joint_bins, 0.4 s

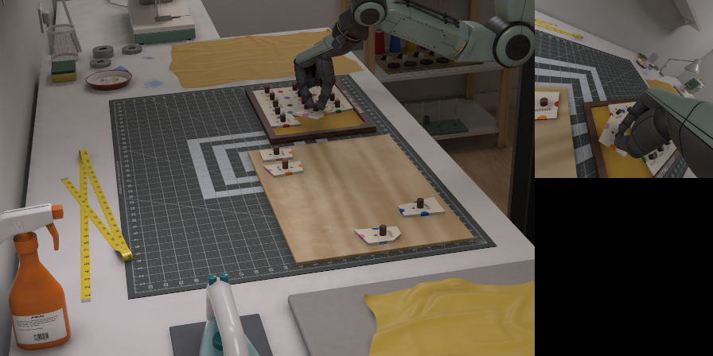R joints 30 3 113 -27 -90 44, 457 -306 76, 1 1 -100, 17 -98 -1, 0, tips 19 42 148, 22 68 150, 8 54 76, -13 51 68. Torso joints 779. Base. Camera 1790 1010 795, -60 -67 -44, -73 68 -5

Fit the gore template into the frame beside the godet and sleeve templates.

129 146 102 98 91 201 0 128 128 128 128 128 128 128 128 128 128 128 128 128 128 128 128
